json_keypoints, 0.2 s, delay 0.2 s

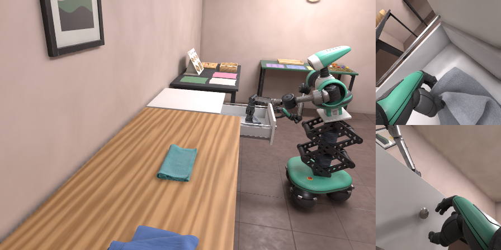R 402 -230 673, 95 1 -32, 32 -2 95, 51, tips 15 14 125, 24 79 125, 6 80 125, -10 40 66, -21 39 59. L 614 -111 645, 7 20 -98, 1 98 20, 16, tips 15 -31 124, 24 -62 125, 6 -63 125, -10 -41 60, -22 -40 54. Base. Camera 713 2281 1540, 18 -90 -39, -98 -21 3
{"right": {"points": [288.6, -230.3, 712.2, 390.6, -228.9, 639.9, 413.6, -230.1, 706.7], "thumb": [15.0, 13.7, 124.6], "index": [23.6, 79.2, 125.3], "middle": [6.0, 79.6, 125.5], "ring": [-10.3, 40.1, 65.7], "little": [-21.3, 39.3, 59.4]}, "left": {"points": [605.7, -135.2, 762.6, 614.0, -93.6, 648.9, 613.8, -129.3, 641.6], "thumb": [14.8, -31.2, 123.6], "index": [23.9, -62.5, 125.2], "middle": [6.4, -62.7, 124.9], "ring": [-9.9, -41.3, 59.9], "little": [-21.8, -39.8, 53.8]}, "base": [0.0, 0.0, 0.000]}

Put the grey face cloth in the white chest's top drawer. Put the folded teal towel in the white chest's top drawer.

{"right": {"points": [288.7, -230.2, 712.6, 390.5, -228.9, 639.9, 413.7, -230.0, 706.9], "thumb": [15.0, 13.8, 124.7], "index": [23.5, 79.4, 125.3], "middle": [6.0, 79.8, 125.1], "little": [-20.5, 38.6, 58.7]}, "left": {"points": [605.7, -135.3, 762.7, 614.1, -85.0, 650.8, 613.7, -138.0, 640.0], "thumb": [14.7, -22.3, 124.6], "index": [23.8, -71.9, 125.2], "middle": [6.3, -72.1, 125.5], "ring": [-9.6, -39.9, 65.6], "little": [-21.5, -39.0, 59.0]}, "base": [0.1, 0.0, 0.000]}
